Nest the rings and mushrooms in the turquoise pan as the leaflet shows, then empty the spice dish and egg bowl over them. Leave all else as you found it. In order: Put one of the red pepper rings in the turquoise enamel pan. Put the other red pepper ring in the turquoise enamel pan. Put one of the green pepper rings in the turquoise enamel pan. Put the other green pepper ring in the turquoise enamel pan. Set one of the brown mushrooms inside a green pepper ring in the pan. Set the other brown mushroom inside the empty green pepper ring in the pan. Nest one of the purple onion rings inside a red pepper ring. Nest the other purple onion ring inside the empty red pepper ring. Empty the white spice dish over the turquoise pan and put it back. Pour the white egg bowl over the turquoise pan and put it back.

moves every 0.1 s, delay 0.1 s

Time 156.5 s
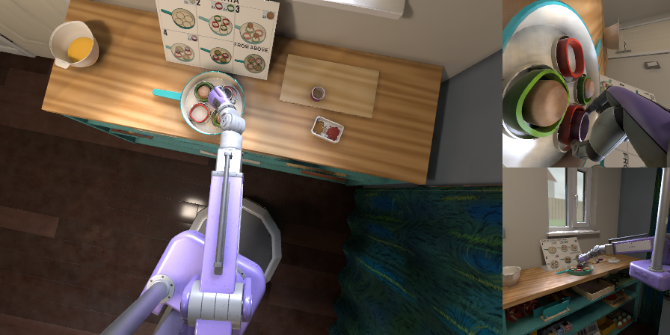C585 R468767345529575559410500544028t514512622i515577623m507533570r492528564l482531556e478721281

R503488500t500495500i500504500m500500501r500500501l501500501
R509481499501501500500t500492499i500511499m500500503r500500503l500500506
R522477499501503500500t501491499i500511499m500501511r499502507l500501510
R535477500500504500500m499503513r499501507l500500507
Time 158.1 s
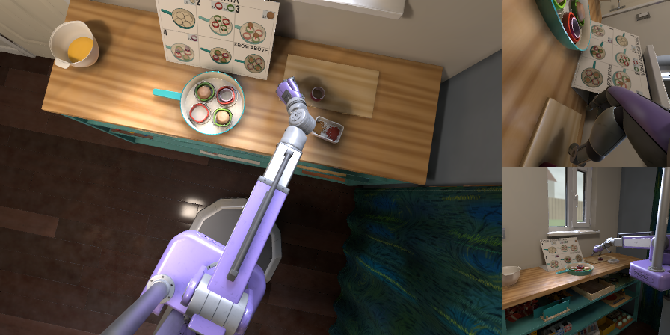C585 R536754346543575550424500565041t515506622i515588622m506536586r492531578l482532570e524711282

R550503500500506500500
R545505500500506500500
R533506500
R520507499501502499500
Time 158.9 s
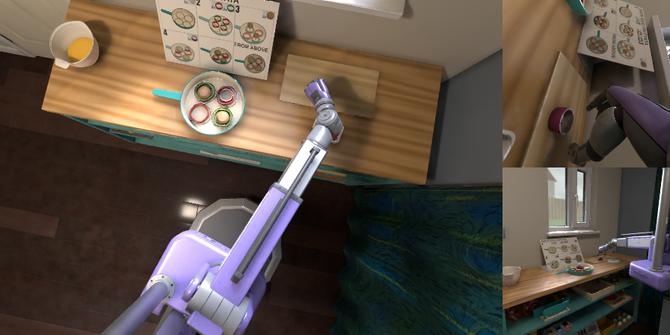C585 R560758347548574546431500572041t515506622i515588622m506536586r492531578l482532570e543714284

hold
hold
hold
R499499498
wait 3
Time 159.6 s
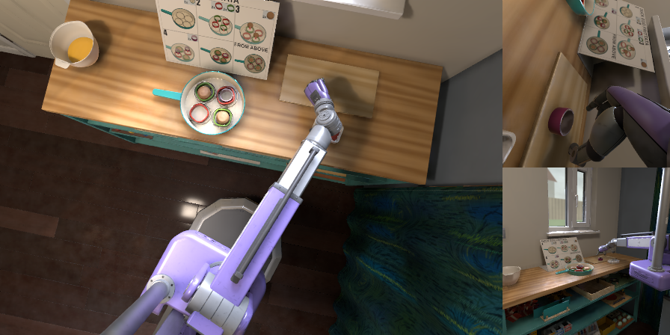C585 R559758346548574546431500572041t515506622i515588622m506536586r492531578l482532570e543714284

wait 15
R501506499t500501500i500491501
R501512500t500504500i500488501
R501517500
R500517499i500496500
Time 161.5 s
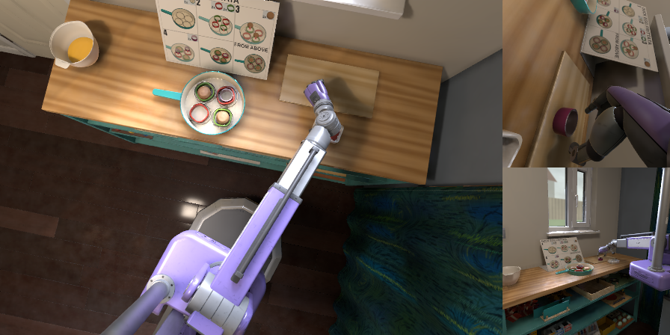C585 R559761347548574546431500572034t515508622i515579623m506536586r492531578l482532570e543717284

R500515499500500501500i500499500
R500511499t500502500i500499500
R500506499t500503500i500502500
Rt500504500
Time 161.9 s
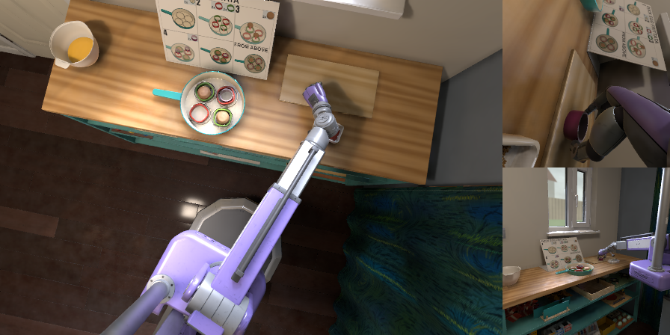C585 R559768347548575546431500572030t515511622i515577623m506536586r492531578l482532570e544722284

Rt500501500i500503500
R500499499t500503500i500497500l501500500
Rt501508499i501491500m500499496r500499496l501499497
Rt501511499i501488500m500498496l502499496
Rm500498496r500499496
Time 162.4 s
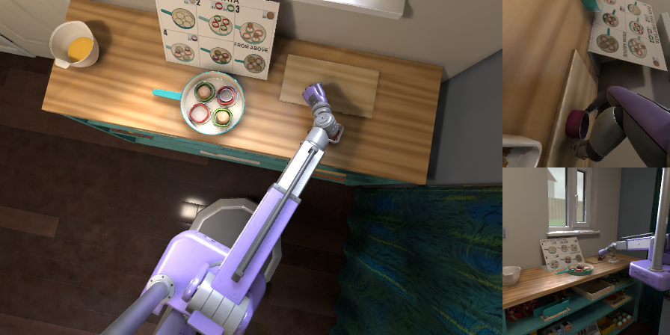C585 R559768347548575546431500572028t515514622i515578623m506536586r492531577l482532569e543723284

Rm501498496r500499496l502499496
Ri500492499m501499496r500499496l501499496
Rt501511498m500499496r500499496l501499496
Rm500499496r500499496l501500496
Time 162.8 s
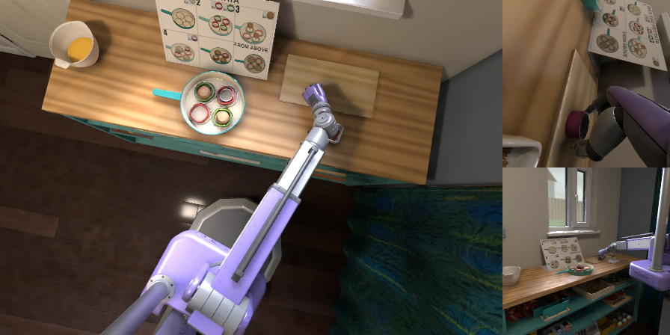C585 R559768347548575546431500572025t515514622i516576623m507533580r492530573l484530564e543723284

R500494499m500499496r500499496
R499484499m500499496r500499496l500500498
R495473499500501500500m500499496r500499496l500500498
R487465500
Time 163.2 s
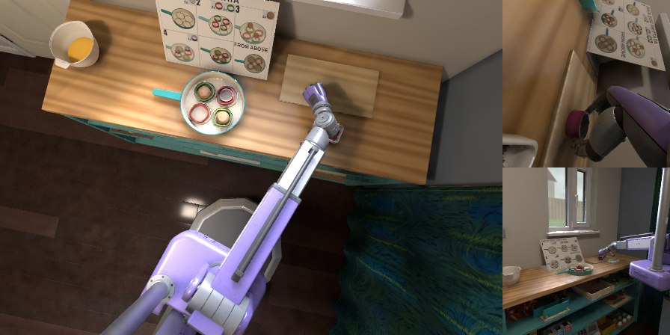C585 R559764347548575546431500572024t515515622i515576623m507532575r492529568l483530559e543718284

R473469500500502500500i501492499m500500497r500500496l500501499
R458482501500504500500
R447493501500505500500
R443498500501505500500t501509499m500501498r499501498l501500500
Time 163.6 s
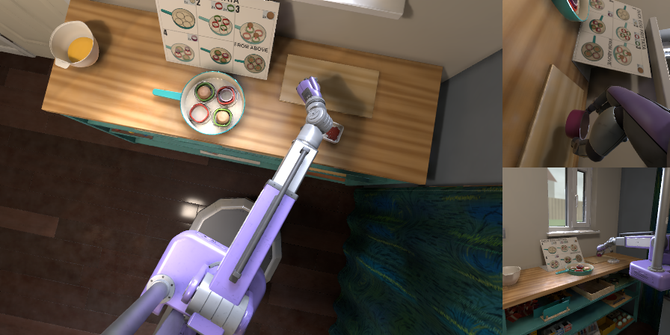C585 R549754347549575544433500575024t515516622i515577623m507532571r492528565l483531557e533711284

R443499499501505500500
R444499498500505500500
R443499497500505500500
R444499495500504500500
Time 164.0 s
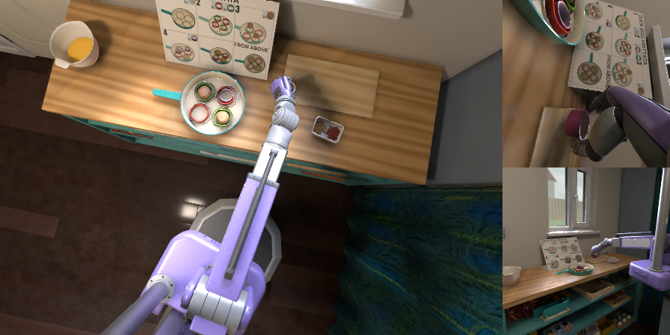C585 R525754347553575541439500580024t515515622i515577623m507533570r492529564l483531557e510711282

R444499493500504500500
R445499492500505501500
R445499491500505501500
R444499489500504501500
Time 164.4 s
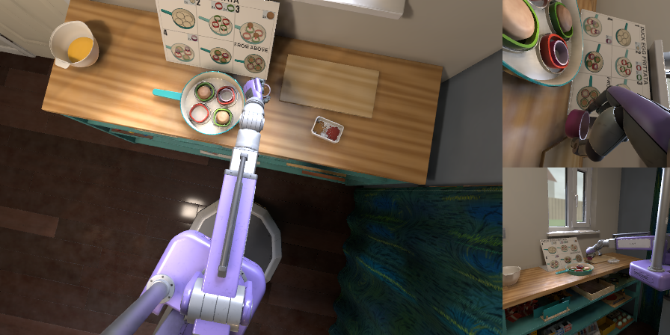C585 R502754344556574537445500583024t515515622i515577623m507533570r492529564l483531557e488710279

R444500488500504500500
R445500487500505500500
R446499486500505501500t500509499r500500498
R447499484500505501500
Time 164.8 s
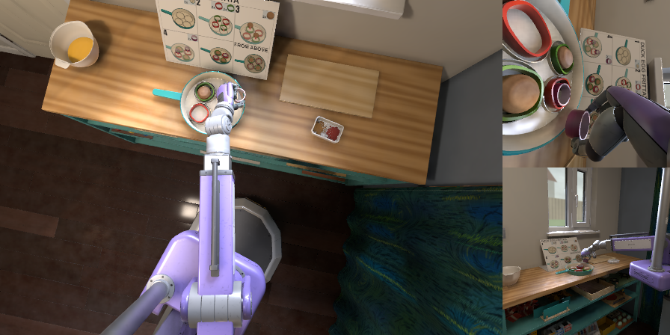C585 R478754340558574533451500587024t515515622i515577623m507533570r492529564l483531557e467710275

R447499483500504500500
R446500483500504500500t500513498i501487499
R450502484500504501500
R455507485500504501500
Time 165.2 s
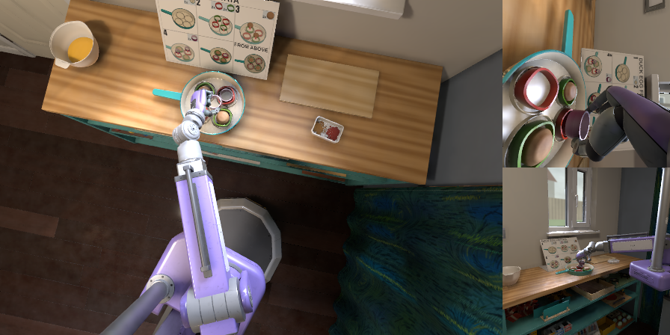C585 R456754333560574530456500590024t515515622i515577623m507533570r492529564l483531556e447710270

R467512489
R482515494500502500500
R494513497
R499507498499500501500
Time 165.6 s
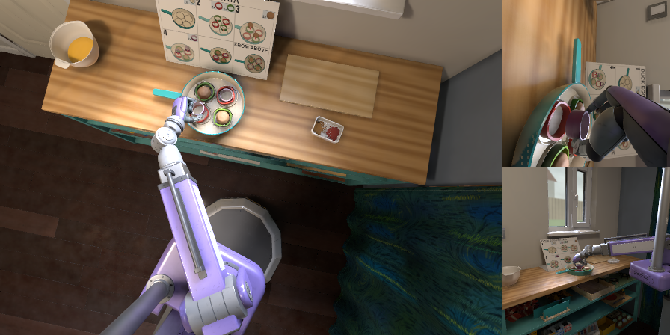C585 R442759328561574527460499592024t514515622i515577623m507533570r492529564l483531556e435714267

hold
R501499500
R501499500500500500500
R501500500
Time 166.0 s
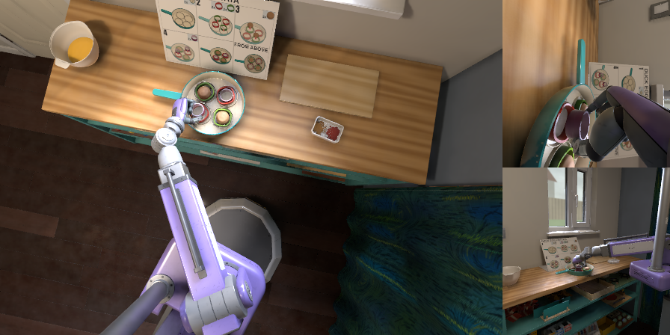C585 R441761328561575527460500592024t514515622i515577623m507533570r492529564l483531556e434715268

R501506499
R500513498
R500516498
R501514499
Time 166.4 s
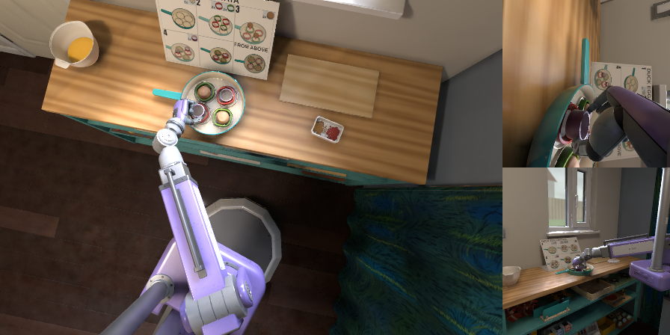C585 R441764328561575527460500592024t514515622i515577623m507533570r492529564l483531556e434718268

R501508499
hold
hold
hold
